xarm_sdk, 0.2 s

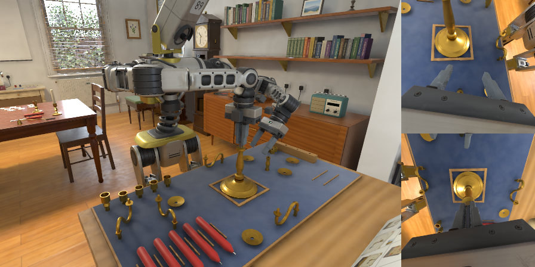R 420 65 1021, -1 0 -100, 97 26 -1, 11. L 374 210 942, -12 -60 -79, -98 20 -1, 70. Base. Camera 941 -452 1316, -78 52 -35, 56 83 -1
right.set_servo_cartesian([419.6, 65.3, 1021.2, -179.7, 0.0, 104.8])
right.set_gripper_position(82)
left.set_servo_cartesian([374.1, 210.3, 941.7, -179.2, -37.7, -102.3])
left.set_gripper_position(539)
base.move(0.0, 0.0, 0.0)

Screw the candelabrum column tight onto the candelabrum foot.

right.set_servo_cartesian([420.1, 66.1, 1021.3, -179.7, 0.0, 74.8])
right.set_gripper_position(1)
left.set_servo_cartesian([348.2, 265.9, 934.0, -179.6, -25.8, -108.0])
left.set_gripper_position(640)
